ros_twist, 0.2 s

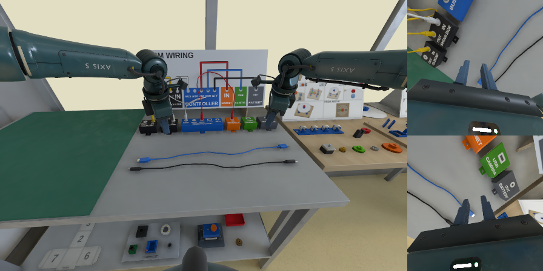R 585 -270 99, 25 -2 -97, 90 -36 24, 27. L 553 110 100, 24 3 -97, -89 -40 -23, 27. Base. Camera 117 -4 375, 81 -4 -59, -5 -100 0

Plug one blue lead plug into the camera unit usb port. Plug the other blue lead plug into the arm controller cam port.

right_twist: {linear: {x: -0.068, y: -0.084, z: -0.046}, angular: {x: -0.75, y: 0.47, z: 0.55}}
right_gripper: {position: 0.027}
left_twist: {linear: {x: -0.092, y: 0.101, z: -0.051}, angular: {x: 0.72, y: 0.49, z: -0.51}}
left_gripper: {position: 0.027}
cmd_vel: {linear: {x: 0.000, y: 0.000}, angular: {z: 0.00}}
